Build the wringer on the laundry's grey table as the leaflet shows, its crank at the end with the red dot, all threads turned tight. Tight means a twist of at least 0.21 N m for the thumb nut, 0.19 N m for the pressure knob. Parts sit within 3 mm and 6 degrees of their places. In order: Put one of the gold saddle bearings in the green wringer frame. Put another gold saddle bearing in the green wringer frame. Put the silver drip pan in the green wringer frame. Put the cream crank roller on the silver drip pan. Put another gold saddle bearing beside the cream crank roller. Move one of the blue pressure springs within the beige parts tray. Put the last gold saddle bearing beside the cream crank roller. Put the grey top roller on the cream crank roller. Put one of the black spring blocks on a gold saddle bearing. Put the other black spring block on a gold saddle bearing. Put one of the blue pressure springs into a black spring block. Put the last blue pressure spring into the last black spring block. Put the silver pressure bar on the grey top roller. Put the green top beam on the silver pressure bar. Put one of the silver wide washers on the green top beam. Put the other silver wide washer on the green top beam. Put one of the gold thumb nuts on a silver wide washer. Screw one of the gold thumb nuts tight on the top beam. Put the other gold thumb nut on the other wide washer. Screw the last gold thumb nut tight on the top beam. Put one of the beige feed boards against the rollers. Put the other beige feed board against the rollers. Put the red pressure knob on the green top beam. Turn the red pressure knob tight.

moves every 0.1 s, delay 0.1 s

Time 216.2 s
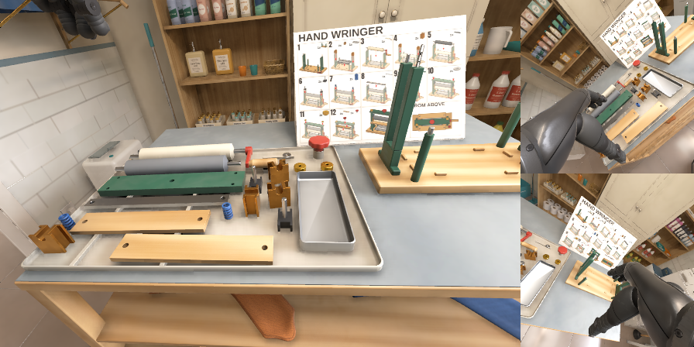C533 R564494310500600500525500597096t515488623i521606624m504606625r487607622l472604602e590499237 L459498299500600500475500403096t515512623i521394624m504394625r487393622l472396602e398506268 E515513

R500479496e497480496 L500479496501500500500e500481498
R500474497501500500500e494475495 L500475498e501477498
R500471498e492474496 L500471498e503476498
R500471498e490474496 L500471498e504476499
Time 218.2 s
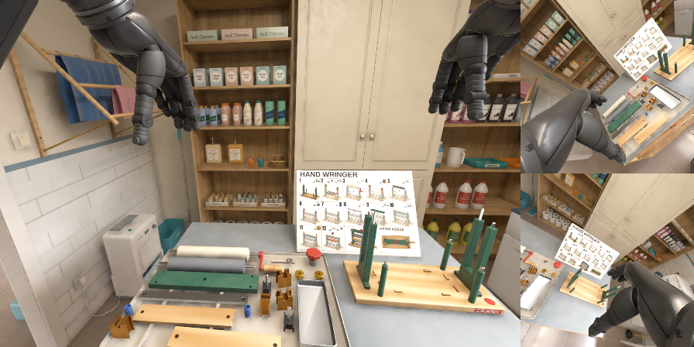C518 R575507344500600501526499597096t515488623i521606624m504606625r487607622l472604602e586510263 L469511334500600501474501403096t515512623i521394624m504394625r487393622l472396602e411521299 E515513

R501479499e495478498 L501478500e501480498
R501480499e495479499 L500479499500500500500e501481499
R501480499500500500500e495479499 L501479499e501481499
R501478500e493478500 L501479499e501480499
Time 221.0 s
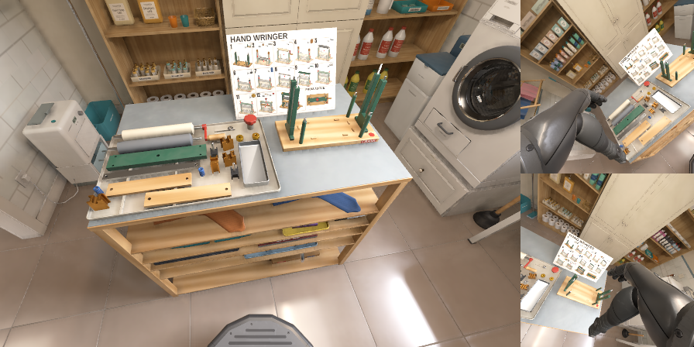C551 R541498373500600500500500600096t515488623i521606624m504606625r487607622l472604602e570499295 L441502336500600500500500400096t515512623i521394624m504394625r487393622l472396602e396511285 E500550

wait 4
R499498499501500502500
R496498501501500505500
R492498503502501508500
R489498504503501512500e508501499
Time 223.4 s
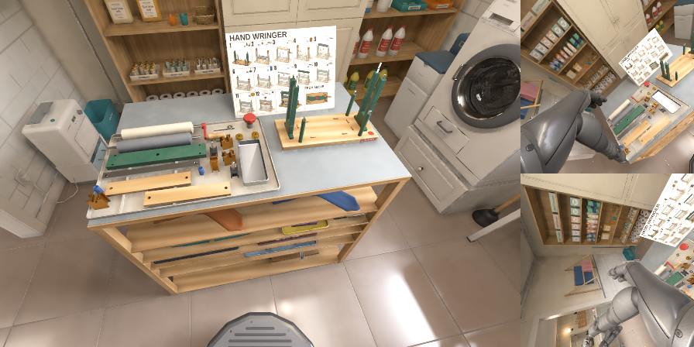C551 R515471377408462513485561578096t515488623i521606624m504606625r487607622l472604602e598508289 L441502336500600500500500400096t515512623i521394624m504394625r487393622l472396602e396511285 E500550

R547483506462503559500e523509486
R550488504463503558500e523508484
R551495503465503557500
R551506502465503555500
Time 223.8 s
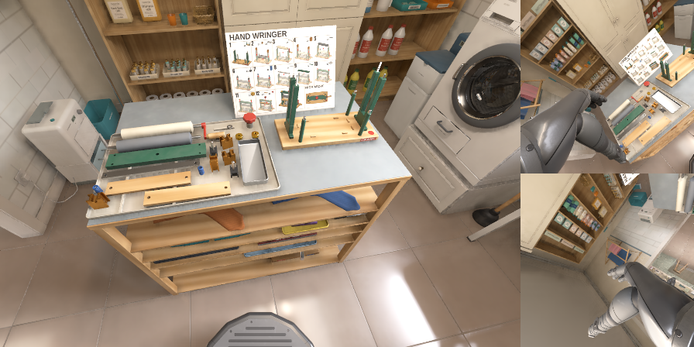C551 R535463381461422549435561545096t515488623i521606624m504606625r487607622l472604602e607511283 L441502336500600500500500400096t515512623i521394624m504394625r487393622l472396602e396511285 E500550

R549519501464503554500e519506482
R546531499462503552500e519507482
R539543496462504549500e517508483
R533552491462505547500e517509483
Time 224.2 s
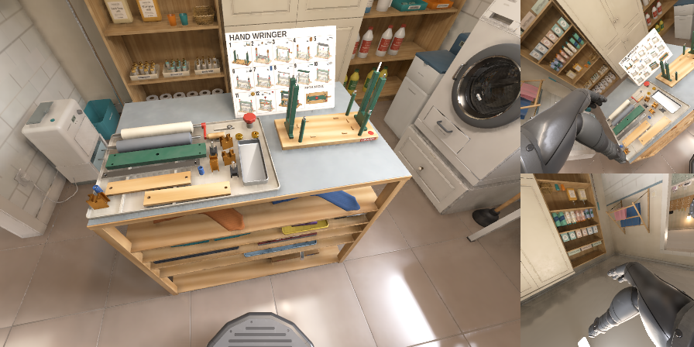C551 R558473384519455587405512527096t515488623i521606624m504606625r487607622l472604602e617514275 L441502336500600500500500400096t515512623i521394624m504394625r487393622l472396602e396511285 E500550

R526560486462506545500e515508483
R521564480461507542500e515508483
R515568474461508538500e514510484
R510570469462509535500e513510485
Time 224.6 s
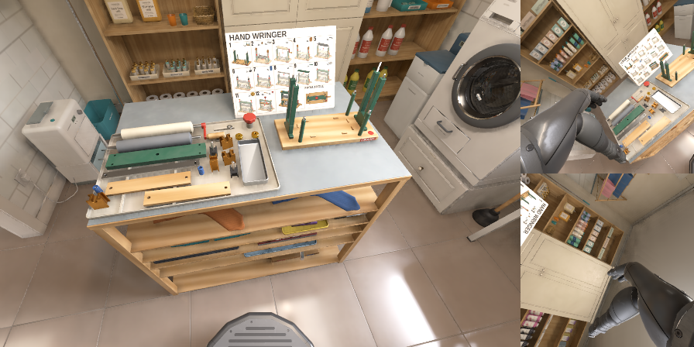C551 R568496380535512593410476537096t515488623i521606624m504606625r487607622l472604602e621517270 L441502336500600500500500400096t515512623i521394624m504394625r487393622l472396602e396511285 E500550

R506569464463510532500e512512486
R503566460463511529500e511511486
R500560457465510525500e510511487
R498553456467510521500e509509488
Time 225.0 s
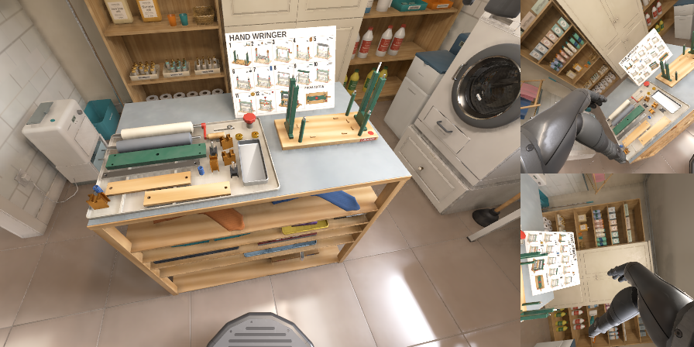C551 R571529363525574562434466567096t515488623i521606624m504606625r487607622l472604602e628523263 L441502336500600500500500400096t515512623i521394624m504394625r487393622l472396602e396511285 E500550

R496546457470509518500e508509489
R495540458472509515500
R495533461475508512500
R496526465479506510500
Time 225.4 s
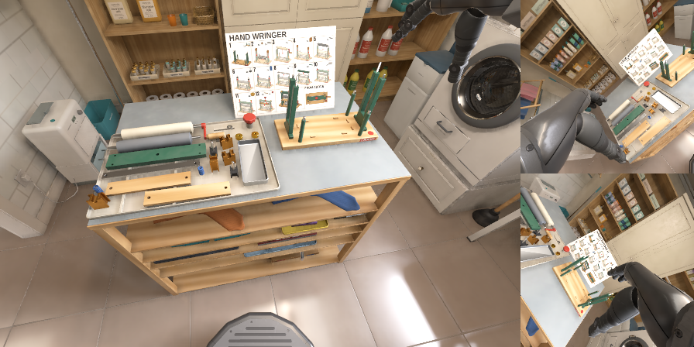C551 R569546347512595530448480583096t515488623i521606624m504606625r487607622l472604602e630526260 L441502336500600500500500400096t515512623i521394624m504394625r487393622l472396602e395511285 E500550

R496520470483505508500
R497514476486504506500
R497509483490503504500
R498505490494502502500
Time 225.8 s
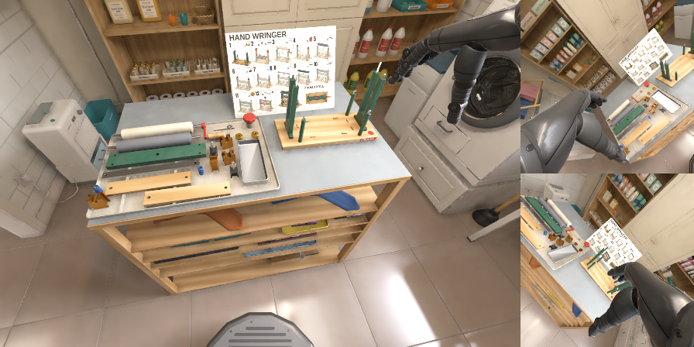C551 R568556333501600504457497590096t515488623i521606624m504606625r487607622l472604602e632530257 L441502336500600500500500400096t515512623i521394624m504394625r487393622l472396602e395511285 E500550

hold
R499500498499500500500
hold
hold
hold
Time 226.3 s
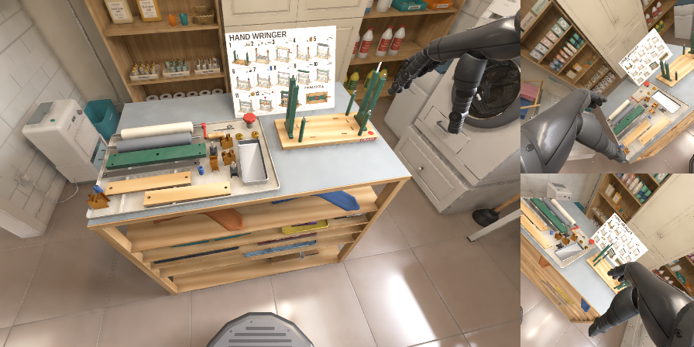C551 R567557331500600500458500591096t515488623i521606624m504606625r487607622l472604602e632530257 L441502336500600500500500400096t515512623i521394624m504394625r487393622l472396602e395511285 E500550

hold
hold
R499498499
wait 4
Ri501500500r500494501l500499501
R499499500i502500500m501500500r500467498l502482507
Rm502500500r502438474l505451500
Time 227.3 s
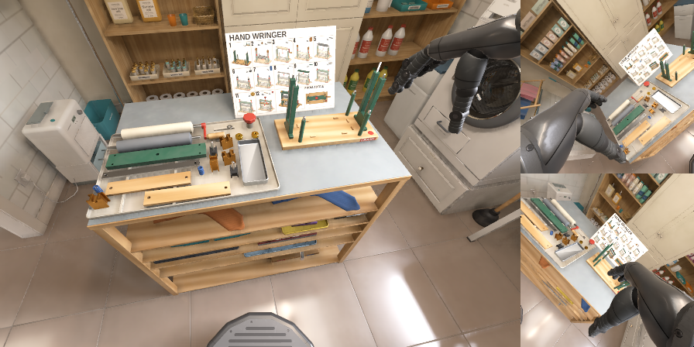C551 R567556331500600500458500591096t515488623i522606624m504606625r488603622l472603603e632530257 L441502336500600500500500400096t515512623i521394624m504394625r487393622l472396602e395511285 E500550

Ri502500500r502445453l507437474
Rr503469452l505456454
Rr501493472l503484459
Rr500499491l500500480
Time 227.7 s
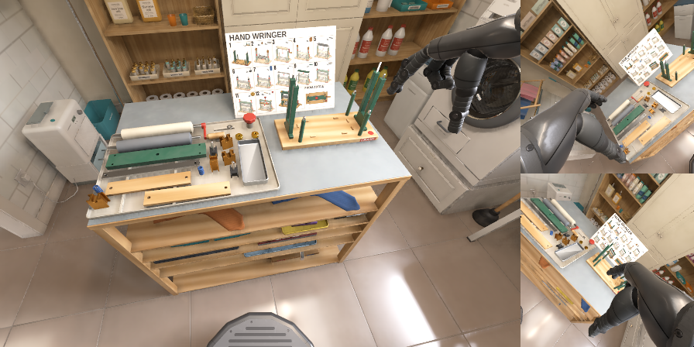C551 R567556331500600500458500591096t515488623i524605624m506606625r490540575l478538572e632530257 L441502336500600500500500400096t515512623i521394624m504394625r487393622l472396602e395511285 E500550

Rr500500498l501500496
R494503502499500501500t500505501i500492501m500495500r500501496l501500498 L496505497500501500500
R484513508498502504500t500510501i500486501m500489500e495494509 L488517493500503500500e480509486
R472523515497503506500t500511501i500486500m500488500l500501498 L479530489500504500500e466514473
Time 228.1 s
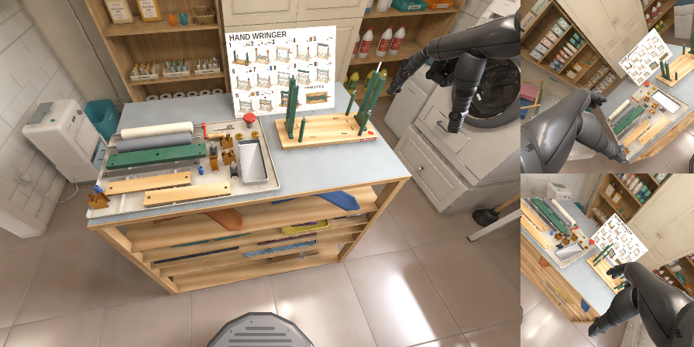C551 R567557332499600500458500591096t515489623i524603625m506605625r490540569l479538562e632529257 L441502336500600500500500400096t515512623i521394624m504394625r487393622l472396602e395512285 E500550

R464530520497504508500t500513500i500489500m500488500 L472539486500506500500e459519464
R459533522497504509500t500512500i500488500m500488500 L470544484500507499500e461527466
R459536523497504510500t500513500i500487500m500488500 L470546484499507499500e464534468
R459536523497504510500t500513500i500488500m500488500 L471546484499507500500
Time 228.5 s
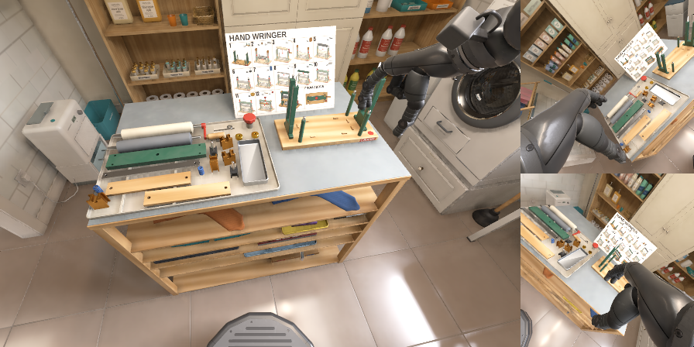C551 R554568339490599495462500592069t515504624i524586625m506590625r490541566l479539560e627526267 L432517331500600501492501400096t515512623i521394624m504394625r487393622l472396602e381519273 E500550

R460536523497504510500t500512500m500488500 L472545484500507500500
R460536523497505510500t500510500i500495500m501489500 L472545484500507500500
R460536523497505510500t500502500i500496500m501495500 L471545484500507500500
R460536523497505511500t500502500m500497500 L471545483500507500500
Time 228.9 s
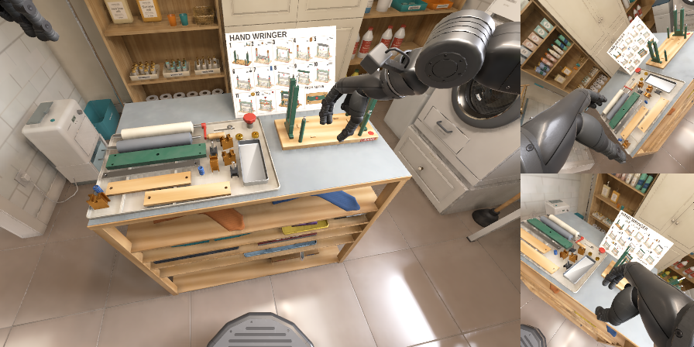C551 R538582347477597491467500594040t515519624i524574625m506574625r490541566l479539560e620527280 L421535325500600500483500401096t515512623i521394624m504394625r487393622l472396602e370534260 E500550

R460536523498505511500i500499500e472515535 L472545483500507500500
R461535523498505511500t500507499i500497499m500496499r500500498l500500499e471517533 L473544483500507500500
R461536523498504510500t500502500i500499500m500499500r500499500l501500500e469519532 L472545484499507500500
R463534522498504510500t500504500i500498500m500498500r500500499 L473543484500506500500
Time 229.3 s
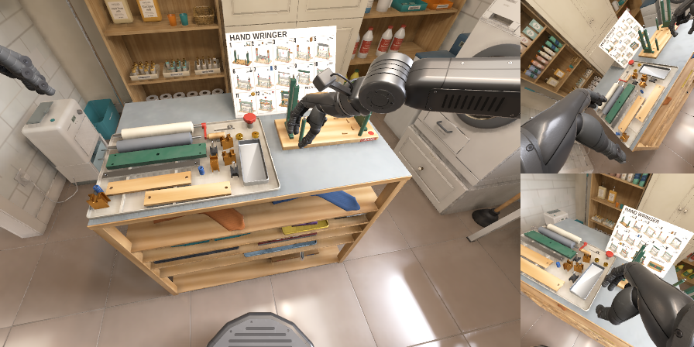C551 R521596356463592489473501596035t515522624i524571625m506571625r490541566l479539559e609532294 L410553319500600500473500404096t515512623i521394624m504394625r487393622l472396602e364546243 E500550

R467530519499504509500t500499500i500501500m500501500r500500501l500500501 L477537486500505500500
R476522514499503507500t500499500i500501500m500501500 L484526489500504500500
R489510508500502504500 L493513495
hold
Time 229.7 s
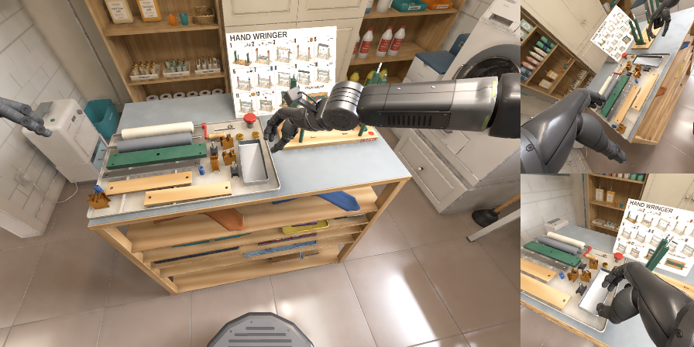C551 R508608364452587488477501597032t515523624i524570625m506570625r490540566l479539560e599541304 L401568314500600500467500406096t515512623i521394624m504394625r487393622l472396602e364553227 E500550

R502499501
L502498499
hold
hold
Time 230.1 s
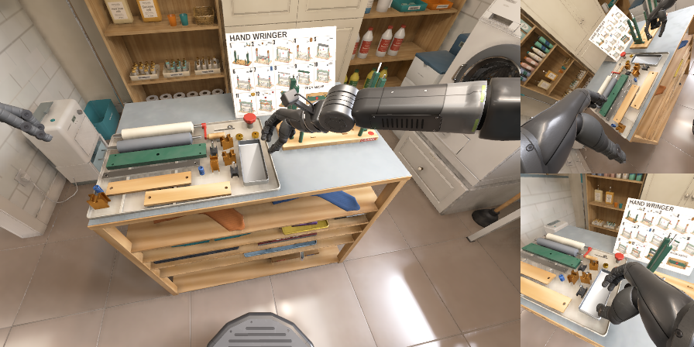C551 R507609365451587489478500597033t515523624i524571625m506571625r490540567l478539560e598543304 L400569313500600500466500406096t515512623i521394624m504394625r487393622l472396602e364553226 E500550

hold
R503499500 L502498499
hold
L502498499
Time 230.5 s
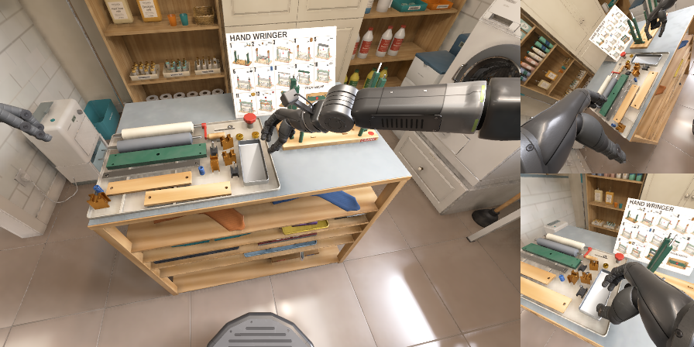C551 R507609365451587489478500597033t515523624i524571625m506571625r490540567l478539560e598543304 L400569313500600500466500406096t515512623i521394624m504394625r487393622l472396602e364553226 E500550

hold
hold
B502497504
B508488517
B517476536
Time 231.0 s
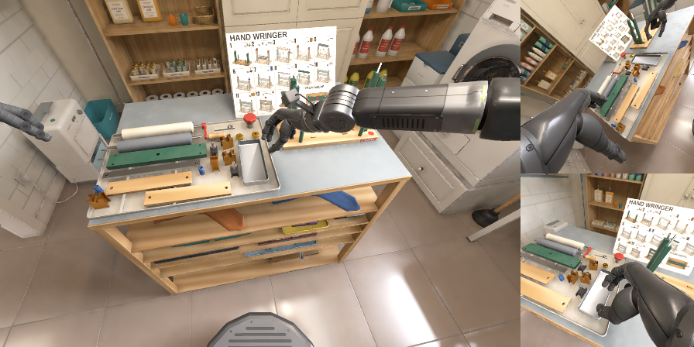C551 R507609365451587489478500597033t515523624i524571625m506571625r490540567l478539560e599543304 L400569313500600500466500406096t515512623i521394624m504394625r487393622l472396602e364553227 E500550

B525467551
B528464555
B524467548
B516478532
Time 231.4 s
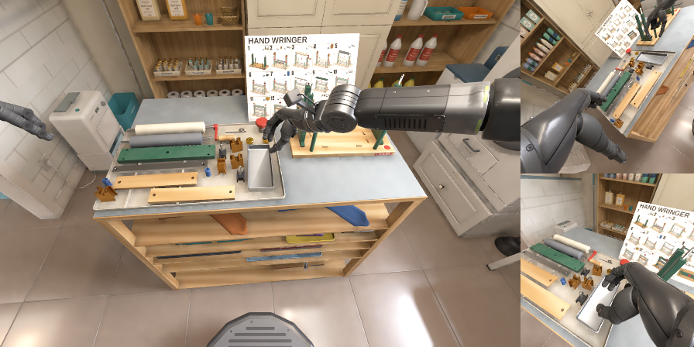C551 R508609365451586489478500598033t515523624i524571625m506571625r490540567l478539560e599543307 L401568314499600500466500406096t515512623i521394624m504394625r487393622l472396602e365553226 E500550

hold
R493496495
hold
hold
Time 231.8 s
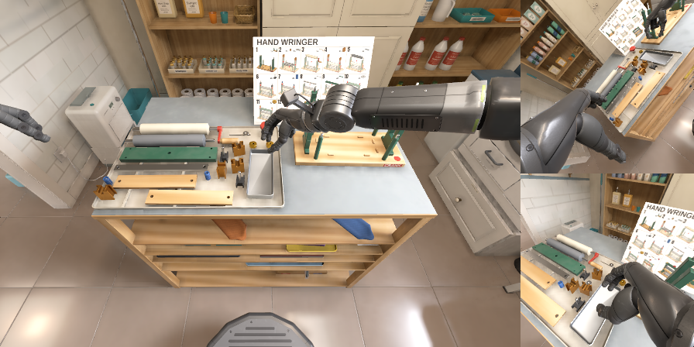C551 R506609364451587489478500597033t515523624i524571625m506571625r490540567l478539560e598542304 L399569313500600500466500406096t515512623i521394624m504394625r487393622l472396602e363553225 E500550

hold
hold
hold
hold
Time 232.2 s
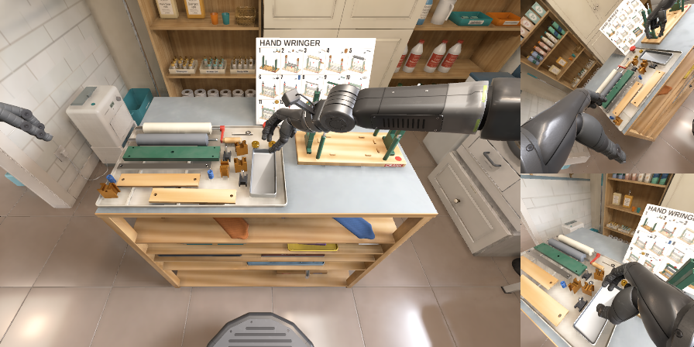C551 R508609365451587489478500597033t515523624i524571625m506571625r490540567l478539560e599543304 L400569313500600500466500406096t515512623i521394624m504394625r487393622l472396602e364553227 E500550

hold
hold
hold
R493508505500501503500
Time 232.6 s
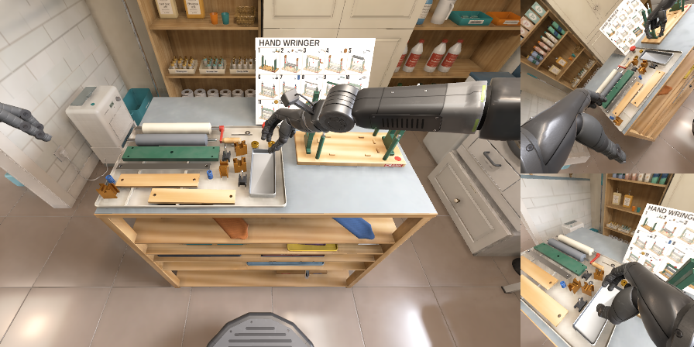C551 R507609365451587489478500597033t515523624i524571625m506571625r490540567l478539560e599543304 L400569313500600500466500406096t515512623i521394624m504394625r487393622l472396602e364553226 E500550

R483517511499502505500
R472526515498503507500
R467528518498503508500
R466531518499504509500
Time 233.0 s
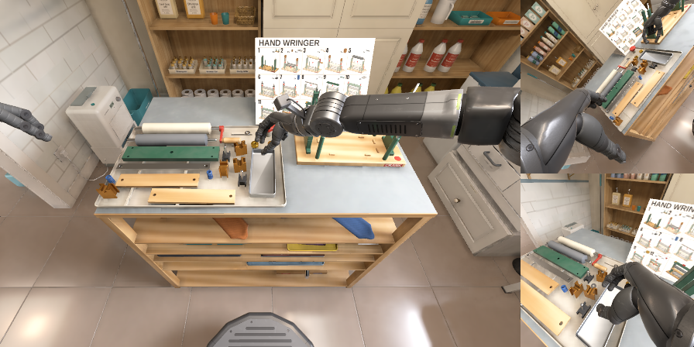C551 R501614368446584489480500598033t515523624i524571625m506571625r490540567l478539560e593548308 L400569313500600500466500406096t515512623i521394624m504394625r487393622l472396602e364553227 E500550

R468531518499504509500
R478530513e473528507
R488528508500502504500e480521504
R497518503e489514502
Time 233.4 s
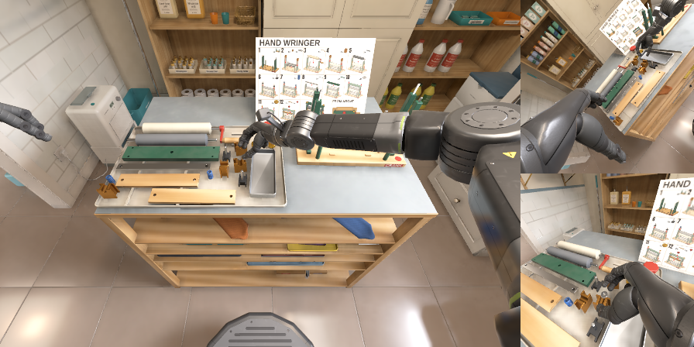C551 R488628375437577489484501599033t515523624i524571625m506571625r490540567l478539560e580562312 L400569313500600500466500406096t515512623i521394624m504394625r487393622l472396602e364553226 E500550

Re496508500
hold
hold
hold
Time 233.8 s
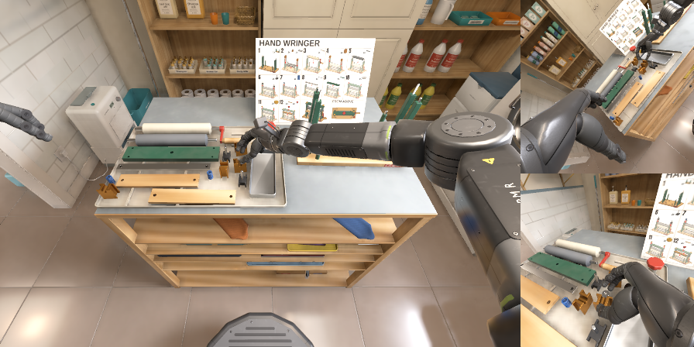C551 R487631375436576490485500599033t515523624i524571625m506571625r490540567l478539560e579564312 L400569313500600500466500406096t515512623i521394624m504394625r487393622l472396602e364553226 E500550

R501499500
R501501500
R501507499
R501514499500499499500
R501517499
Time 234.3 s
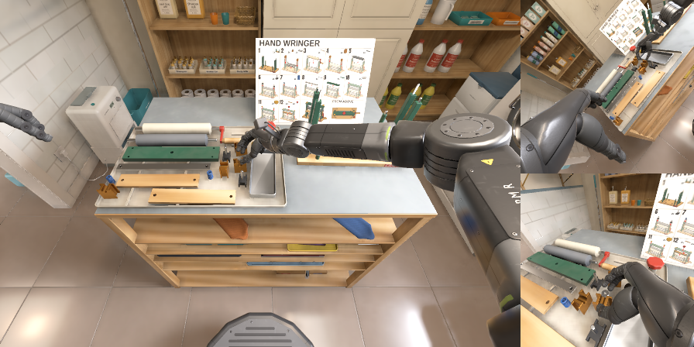C551 R487633376436576490485500599033t515523624i524571625m506571625r490540567l478539560e579565312 L400569313500600500466500406096t515512623i521394624m504394625r487393622l472396602e364553226 E500550

R501516500
R501516499
R501514500
R501508500
